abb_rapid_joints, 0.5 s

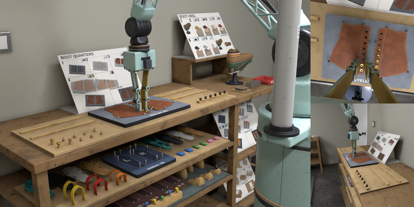R joints -2 41 114 0 25 2, 728 25 56, 0 0 -100, -1 -100 0, 20. Torso joints 161. Camera -433 1061 477, 69 -67 -26, -70 -71 -2
MoveAbsJ [-2.0,40.8,114.2,0.0,25.0,2.3], vmax, fine, tool0;
g_MoveTo 19.8;
Set_torso [161.1];

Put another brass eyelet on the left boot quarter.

MoveAbsJ [-7.1,37.5,114.5,0.0,28.0,7.4], vmax, fine, tool0;
g_MoveTo 24.7;
